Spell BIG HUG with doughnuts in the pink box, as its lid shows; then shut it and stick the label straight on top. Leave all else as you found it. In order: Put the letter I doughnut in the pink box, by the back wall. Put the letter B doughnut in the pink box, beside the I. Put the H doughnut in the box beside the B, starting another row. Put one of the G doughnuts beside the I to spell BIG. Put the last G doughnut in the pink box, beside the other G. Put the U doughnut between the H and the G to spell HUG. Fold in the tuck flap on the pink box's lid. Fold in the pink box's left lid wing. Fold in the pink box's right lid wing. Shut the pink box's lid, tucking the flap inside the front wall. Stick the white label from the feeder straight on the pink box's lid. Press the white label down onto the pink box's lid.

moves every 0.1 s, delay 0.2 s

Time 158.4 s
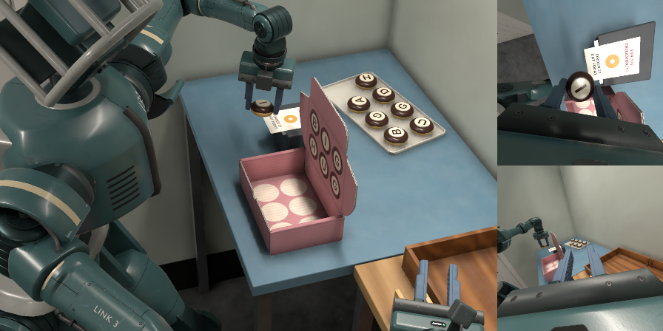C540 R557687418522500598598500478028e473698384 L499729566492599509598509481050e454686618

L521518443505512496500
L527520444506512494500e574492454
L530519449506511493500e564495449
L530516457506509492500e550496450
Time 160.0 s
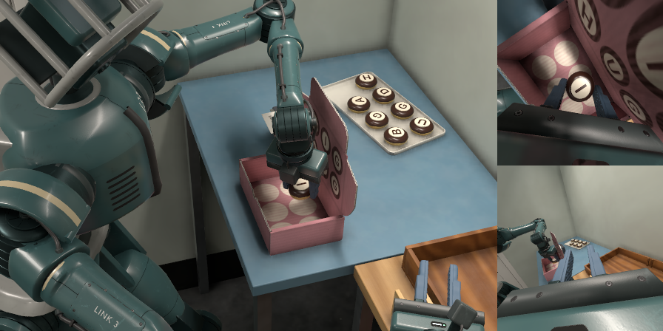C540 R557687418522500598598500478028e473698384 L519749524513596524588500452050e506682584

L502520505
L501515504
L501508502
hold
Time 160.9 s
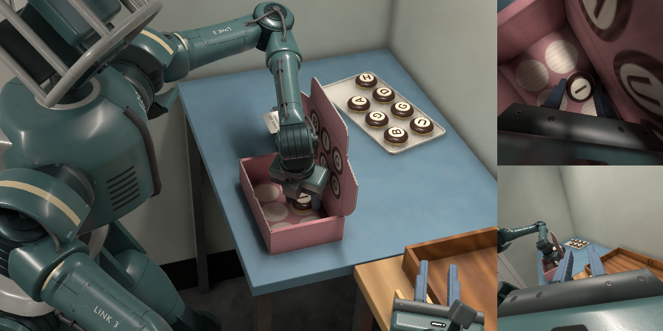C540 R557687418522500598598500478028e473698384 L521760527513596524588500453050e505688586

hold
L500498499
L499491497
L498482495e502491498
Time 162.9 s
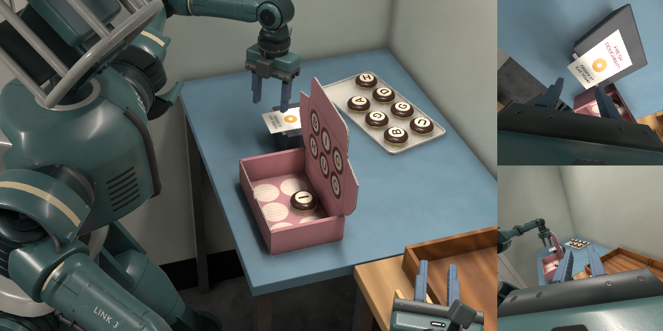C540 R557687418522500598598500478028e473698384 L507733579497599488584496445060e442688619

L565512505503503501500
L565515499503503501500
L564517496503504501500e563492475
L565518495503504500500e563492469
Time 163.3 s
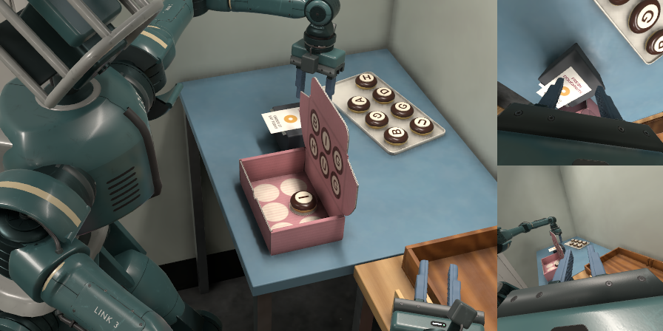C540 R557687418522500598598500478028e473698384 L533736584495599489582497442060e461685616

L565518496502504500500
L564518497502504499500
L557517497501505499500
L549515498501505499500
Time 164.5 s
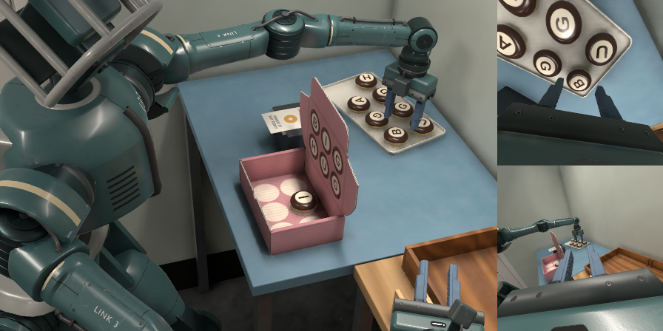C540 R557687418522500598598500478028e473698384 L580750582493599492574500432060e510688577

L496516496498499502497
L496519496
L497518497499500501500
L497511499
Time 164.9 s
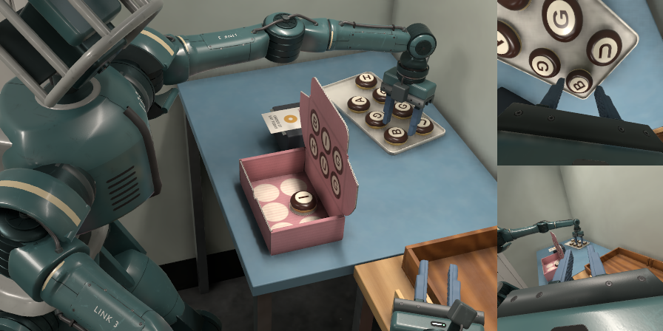C540 R557687418522500598598500478028e473698384 L579754581491599490574500433057e510689577

L498505500
L499504501
L500506500
hold
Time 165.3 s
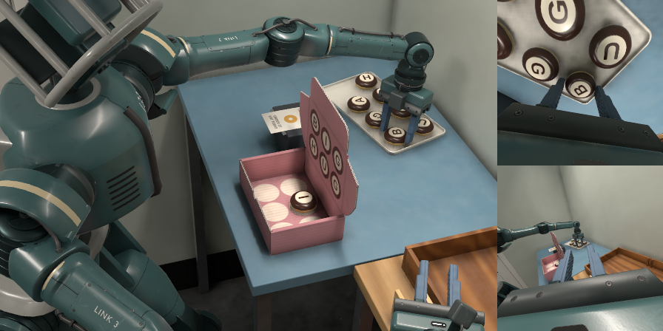C540 R557687418522500598598500478028e473698384 L578758581490599490574500433057e510692577

hold
hold
L500500500500500500497
L500500500500500500496
hold
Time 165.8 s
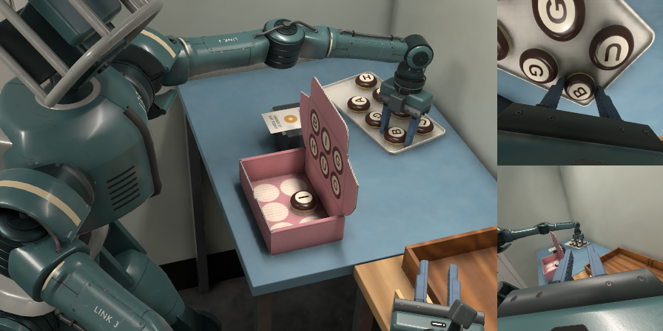C540 R557687418522500598598500478028e473698384 L578759581491599490574500433057e510693576

hold
hold
hold
L500500501500500500497
L500500501500500500496
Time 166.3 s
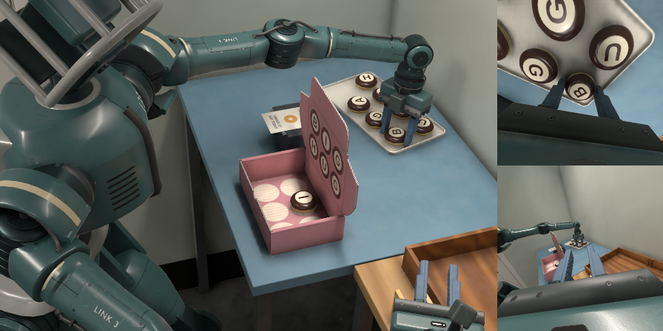C540 R557687418522500598598500478028e473698384 L578759581491599490574500433053e510693576

hold
hold
hold
L500492499
L499482500500501500500
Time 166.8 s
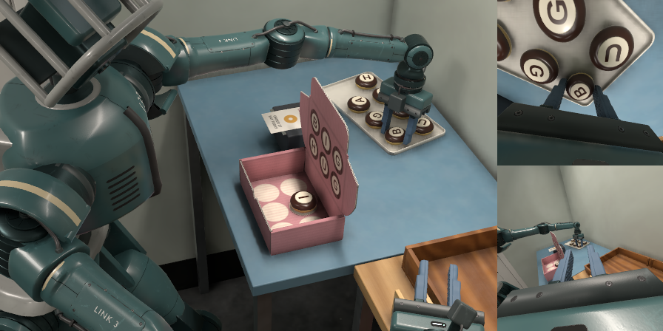C540 R557687418522500598598500478028e473698384 L578759581491599490574500433050e510693576

L492471504501508499500e488478524
L483467507502517498500
L472470511502527497500
L465476512502535497500
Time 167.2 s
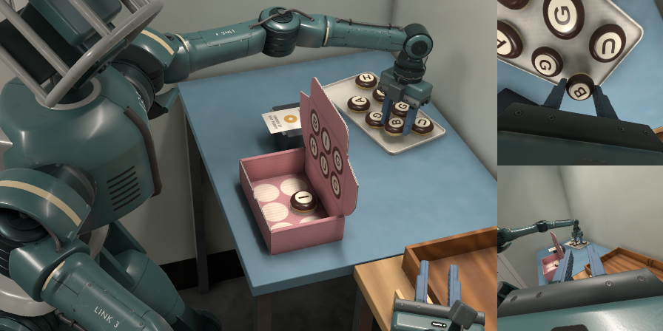C540 R557687417522500598598500478028e473698384 L576751582491599492568500427050e508688581

L459480512502539498500
L456481510502540499500
L452480508502540499500
L449480504501539500500
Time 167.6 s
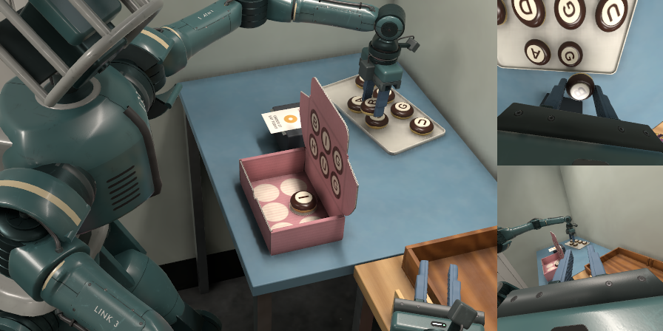C540 R557687418522500598598500478028e473698384 L561741587493600500525501403050e493682599

L445481499500539501500
L441483493499539502500
L439486487497538503500
L439489481497538503500
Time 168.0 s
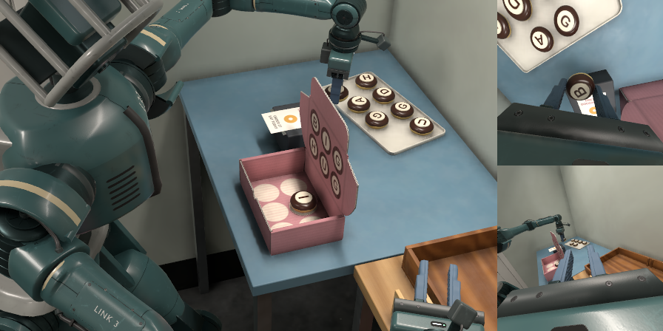C540 R557687418522500598598500478028e473698384 L539733588496600505470503405050e474682612

L441494475497537503500e463509508
L443498470497538504500e469510505
L449502465497538505500e480509503
L459506460498539505500
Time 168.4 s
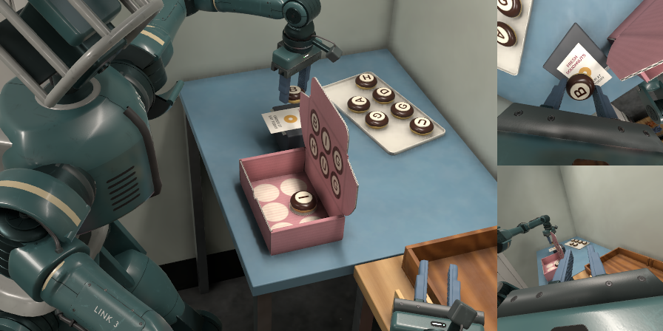C540 R557687418522500598598500478028e473698384 L514729580496600505425500433050e456685618

L473511456500539505500
L487515452502539505500
L505518450505538502500
L519519449508538499500
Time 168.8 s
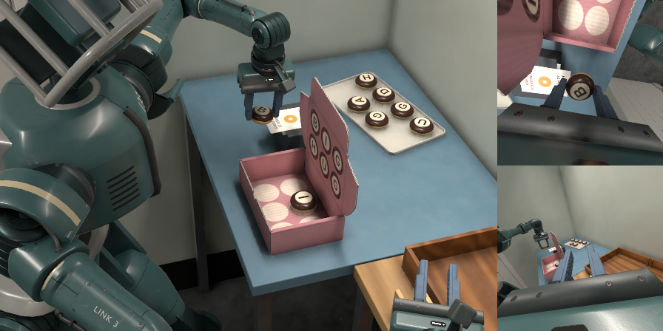C540 R557687418522500598598500478028e473698384 L499733564493599508402495483050e454686618

L529517453510533495500
L532513459510528492500e565490458
L527509470508521492500
L519505480505514494500
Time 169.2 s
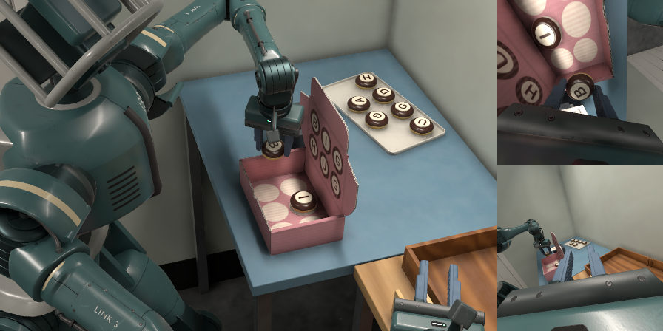C540 R557687418522500598598500478028e473698384 L507740544504597522406496533050e483681607

L509503490502507497500
L504501497
hold
hold
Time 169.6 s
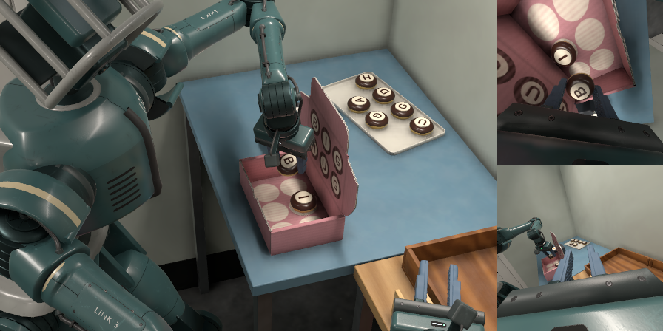C540 R557687418522500598598500478028e473698384 L513742537515595527413500549050e497679596

L501506503500502500500
L501513505500504500500
L502522508500504500500
L504527509500503499500
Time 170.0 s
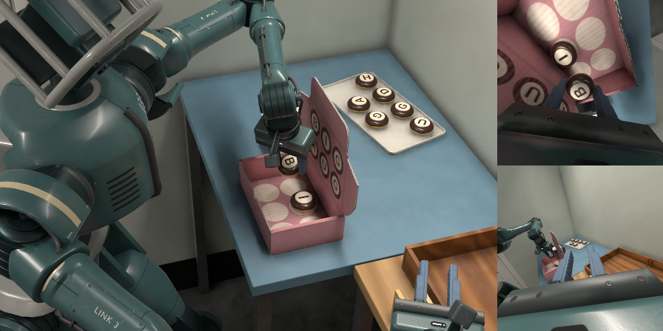C540 R557687417522500598598500478028e473698384 L514743537515595526414500551050e496680596

L505529509
L504526508
L503519506
L502514504501500500500
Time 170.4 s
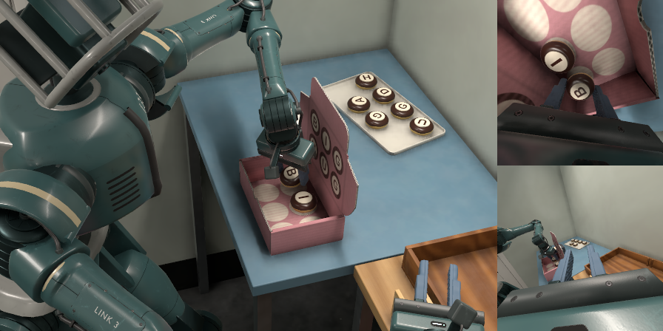C540 R557687418522500598598500478028e473698384 L516754541517595526415500553050e494684598

L502508502
hold
L500500500
hold
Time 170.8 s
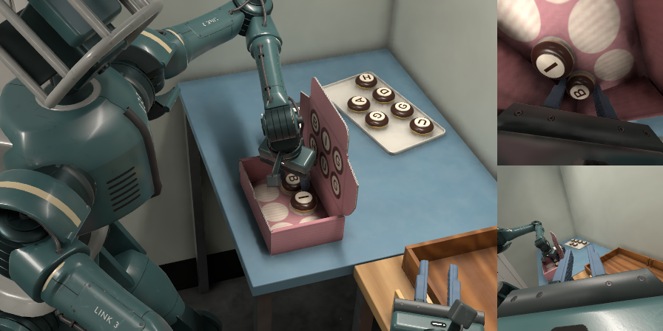C540 R557687418522500598598500478028e473698384 L516759542517595526416500554050e494686598

L500500500500500500510
hold
hold
hold
L500498500
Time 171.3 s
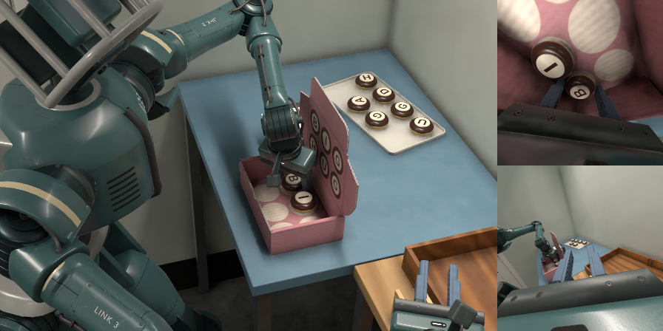C540 R557687418522500598598500478028e473698384 L516759542517595526416500554060e494686598

L498491497
L497481494
Re500499500 L495470491e503487498
L493462491499500501500e501484498
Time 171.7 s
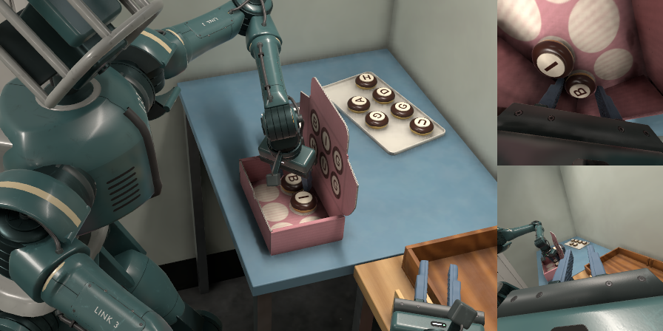C540 R557687418522500598598500478028e473698384 L516758542517595526415500553060e494686598

L487459501497499503500e488485509
L481461516495497506500
L474469535492494509500
L471478549490493511500
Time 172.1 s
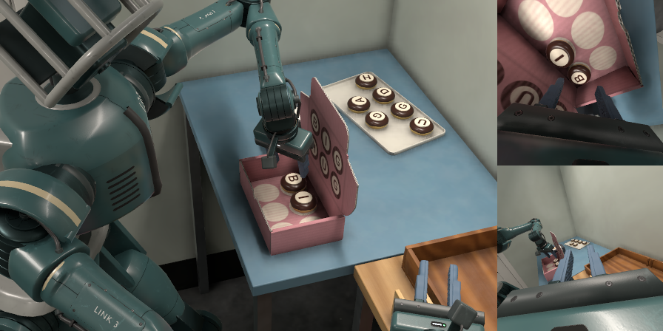C540 R557687417522500598598500478028e473698384 L513743540515596525415500553060e493680599

L474485558490493511500
L481489560491495510500
L494492562493497507500e438519511
L510496562496499503500e458515505
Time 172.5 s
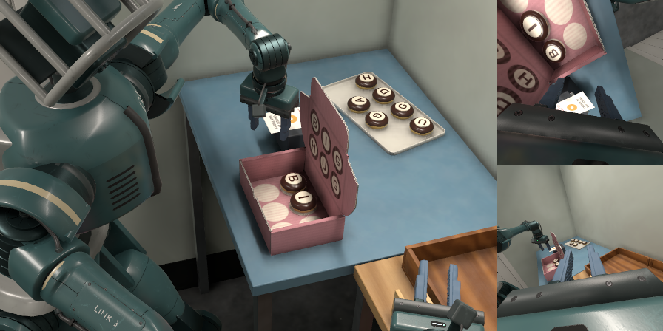C540 R557687418522500598598500478028e473697384 L502733558501599513411494546060e465683615

L528501558500501498500
L541506552503503495500
L549510548505504494500
L553512546505504494500
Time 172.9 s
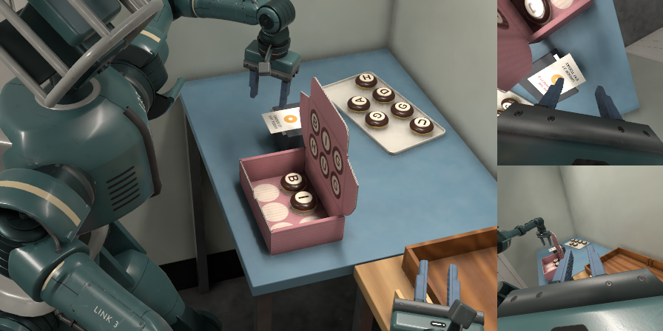C540 R557687418522500598598500478028e473698384 L506731582496600506411493545060e446689619

L553514546505503495500
L551516546505502496500
L550518546505502497500
L551519546504503497500
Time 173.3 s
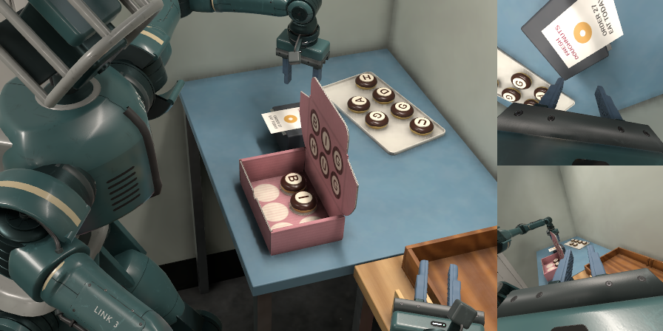C540 R557687418522500598598500478028e473698384 L526735601503599511413497549060e453686618

L551519545504504497500
L551518544504506496500e544495483
Re500498499 L548517541504506496500e545495480
L543516537504506496500
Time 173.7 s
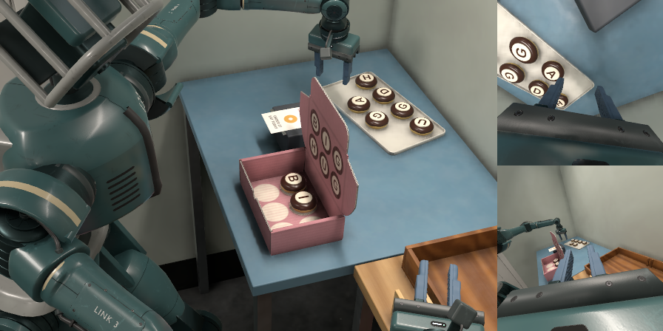C540 R557687418522500598598500478028e473698384 L547742619507599514415498552060e468684614

L534511529504505497500
L523509519503503498500
L512505510
L505502503501501499500
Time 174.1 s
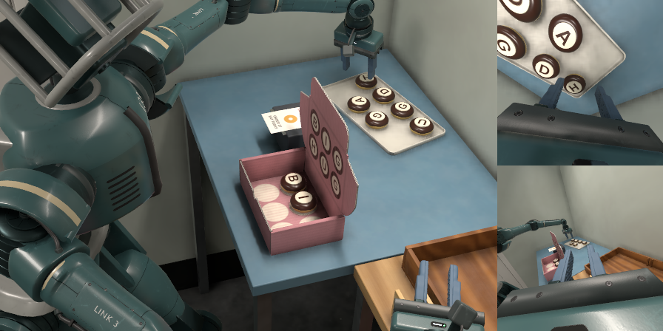C540 R557688418522500598598500478028e473697383 L564749634512598517419500559060e486683605

hold
hold
L502506501
L504512503500499500497
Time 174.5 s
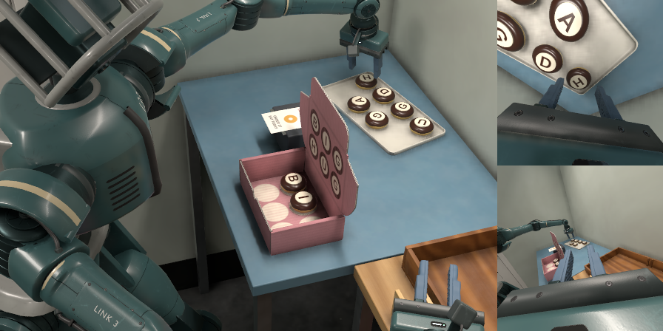C540 R557687418522500598598500478028e473697383 L567750636514597518420500560060e490685602

L505517503
L505518503
L503516503
L502513502
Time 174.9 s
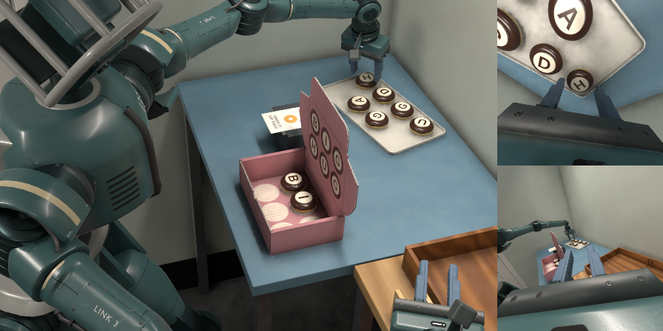C540 R557687418522500598598500478028e473697383 L569754637514598518419501559057e493687600

L501507501
L501503501
hold
L500500500501500500497
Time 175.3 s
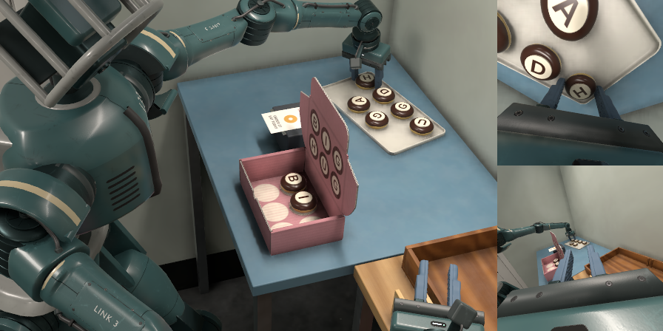C540 R557687418522500598598500478028e473697383 L570760638514597518419500559057e496691596

hold
hold
hold
L500500499500500500497
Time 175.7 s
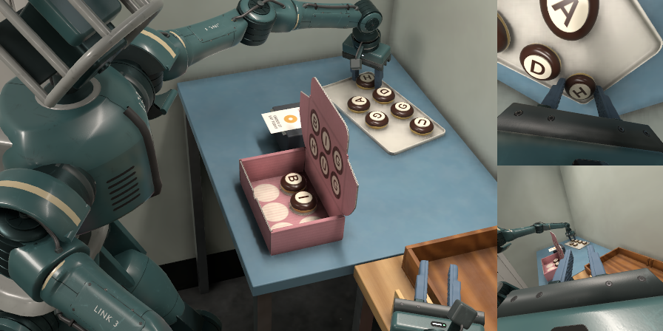C540 R557687418522500598598500478028e473697383 L570760638514597519419500559055e496691597

L500500500500500500496
L500500500
hold
hold
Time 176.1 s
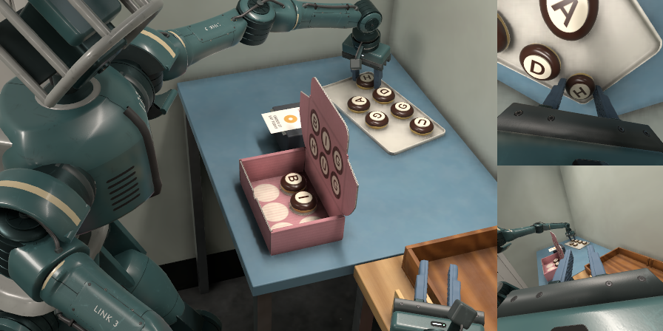C540 R557687418522500598598500478028e473697383 L570760638514597519419500559052e496690597

hold
L500491500
L499482499499499500500
L492474493499496500500
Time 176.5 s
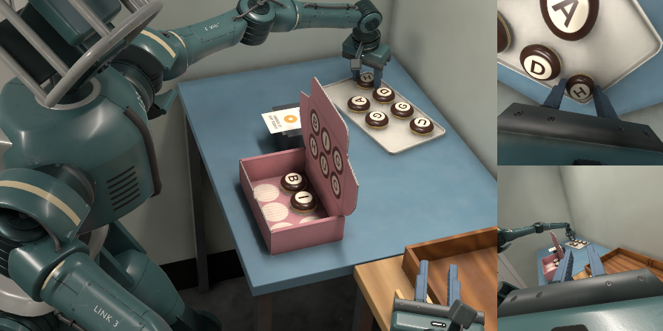C540 R557687418522500598598500478028e473697383 L570759638514597519419500559051e496690597

L483472486499492500500
L473475478498487500500
L467481471497483499500
L462485465497481499500
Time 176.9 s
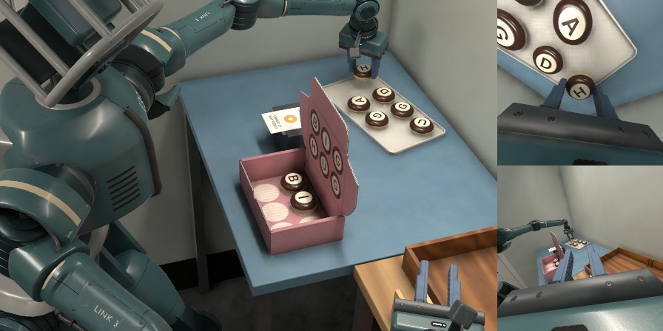C540 R557687418522500598598500478028e473697383 L565749634513597518415501553051e489685603

L458486460496478499500
L455485456496476499500
L455484453496474499500
L456484452496474498500
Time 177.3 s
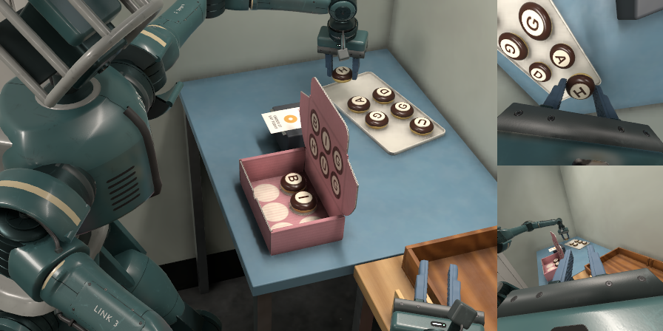C540 R557687418522500598598500478028e473697383 L548742619509598517404505526051e471683613

L458484451495474498500e473508505
L457484450495473497500e477509503
L457486450495473497500e479509503
L457488451495474497500
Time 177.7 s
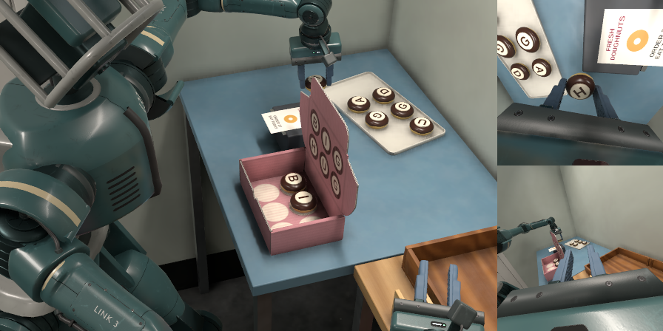C540 R557688418522500598598500478028e473697383 L530735600508599515401509489051e457686617

L458492449495474498500
L461496446496474500500
L466503442497475503500
L473508440498476506500
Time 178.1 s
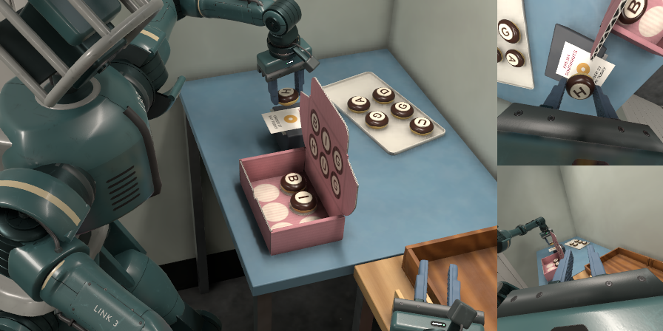C540 R557687418522500598598500478028e473697383 L512731579508599511413513453051e449689618

L483514438499477508500
L492519438500479510500
L502520442502481511500e574482468
L508518451502483511500e564486464
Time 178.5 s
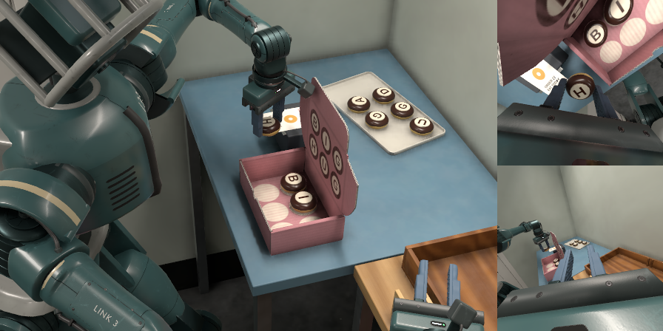C540 R557687418522500598598500478028e473697383 L502735555497599511433506426051e463684616

L510514464502487508500e545490471
L507510477501492505500e527496480
L504504488e513499490
hold
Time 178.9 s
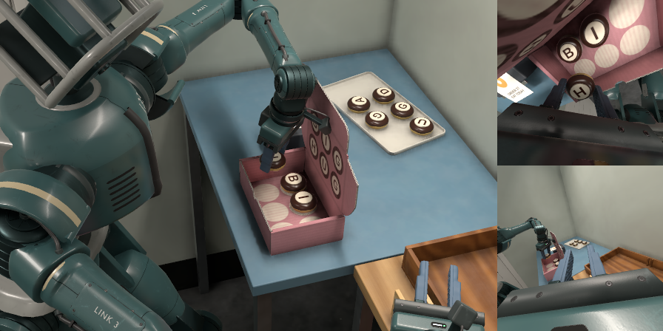C540 R557688417522500598598500478028e473698383 L505741538482598512449501414051e489678603

hold
hold
L499507500
L497515501
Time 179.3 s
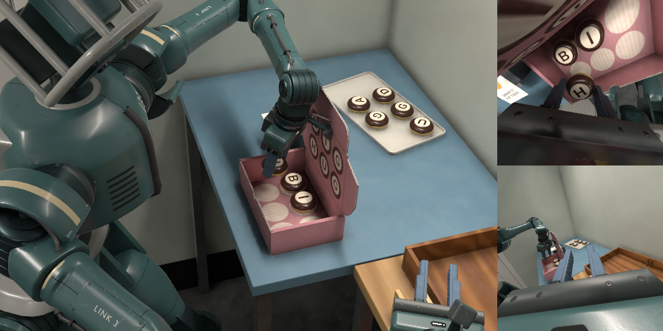C540 R557687418522500598598500478028e473697383 L505742536481597511451501413051e492678600

L494523502500501500500
L493528503
L493529504
L495526503
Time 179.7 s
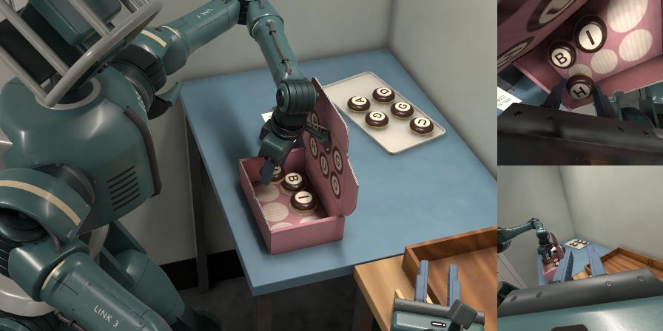C540 R557687418522500598598500478028e473697383 L504749536481597511450500413051e492680600

L496521502
L497515502
L498508501
hold
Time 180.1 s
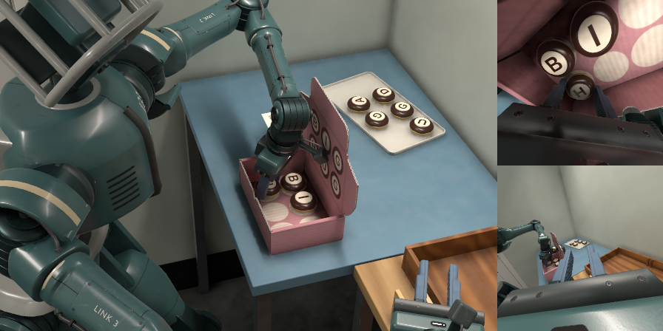C540 R557687418522500598598500478028e473697383 L502759537481597511450500413051e492684600

hold
L500501500500500500509
hold
hold
hold
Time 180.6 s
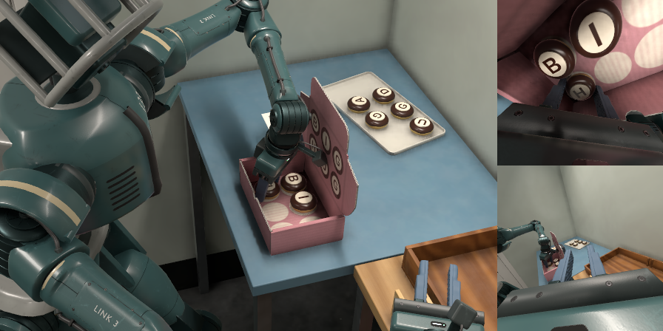C540 R557687418522500598598500478028e473697383 L501760538481598511450500413057e492685600

L500498500
L502491499
L504482498
L506471496
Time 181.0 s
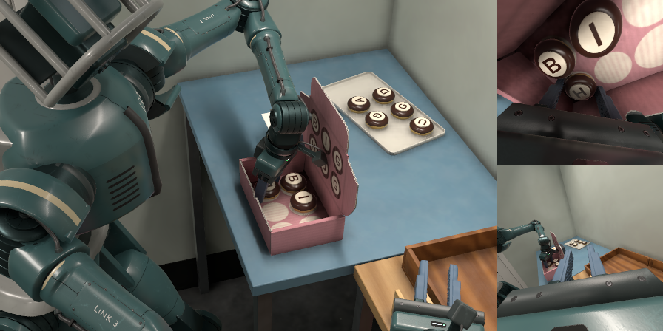C540 R557687418522500598598500478028e473697383 L501760538481597511450500413060e492685600

L506463497e499486500
L503458504498502498500e488486509
L499458515496504496500e472491521
L493466533493506493500
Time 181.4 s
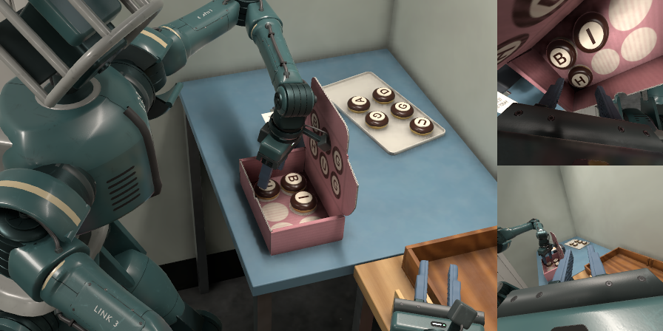C540 R557688418522500598598500478028e473697383 L504747537481598511450500414060e492681600

L491474548491509490500
L498481556490511490500
L509486557491513491500
L524491555492514494500
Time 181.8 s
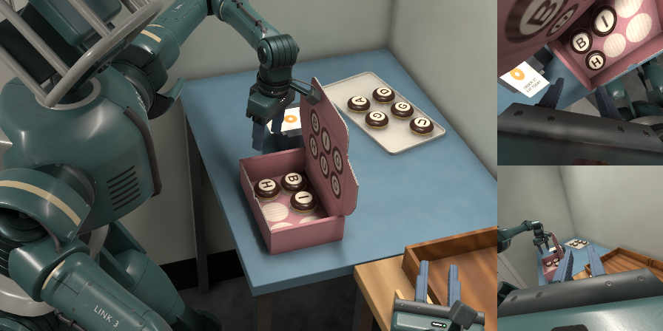C540 R557687418522500598598500478028e473697383 L501733551494600502441498419060e471682613

L535495549494514497500e483508502
L545500545495515499500e507501499
L549505539496516500500
L553512533496516500500
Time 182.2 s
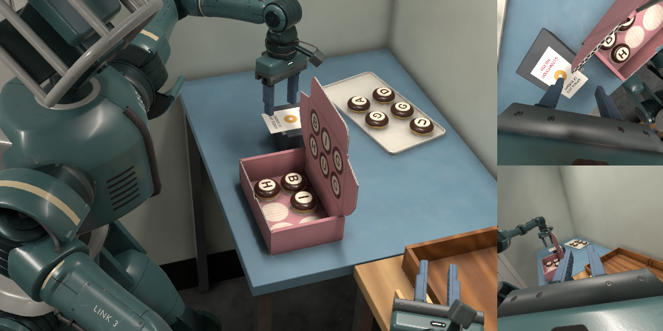C540 R557687418522500598598500478028e473697383 L512730573500600491426494433060e450688618

L555517528497517500500
L556522524497518499500
L556524521496518497500
L557525519495518496500
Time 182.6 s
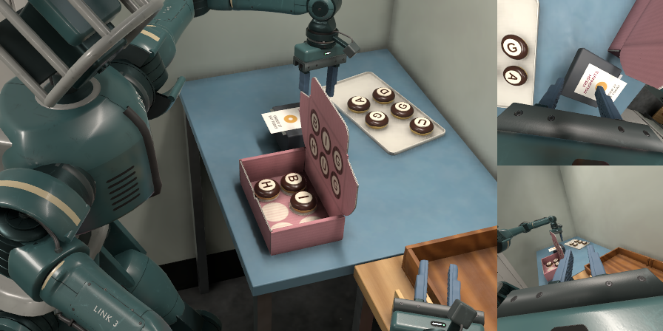C540 R557687418522500598598500478028e473697383 L534734586497599485412490453060e462685616

L557524518495519494500
L551522516496518493500
L544519516496516493500
L534515514497513493500
